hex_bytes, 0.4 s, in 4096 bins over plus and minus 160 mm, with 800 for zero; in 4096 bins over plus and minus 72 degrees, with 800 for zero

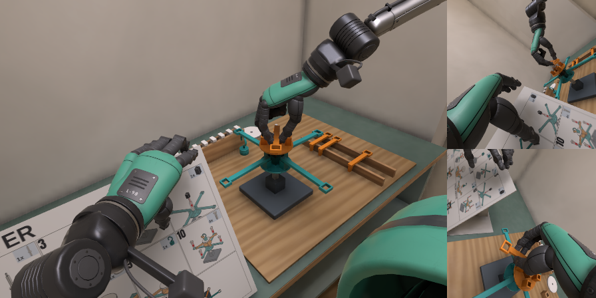R 79 328 497, -8 100 2, -98 -9 16, 6, tips 15 37 124, 24 58 125, 6 58 125, -10 42 56, -22 42 51. L -100 298 333, 1 74 67, -38 62 -68, 96, tips 15 12 123, 21 -106 124, 4 -106 125, -13 -107 122, -28 -104 102. Base. Camera 565, -5 57 82, 100 9 0

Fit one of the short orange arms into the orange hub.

8017FE8498007FE807FFF800800800800800800800800800800800800800800800800800800800800800000800800800800800800800800800800800800800800800800800800
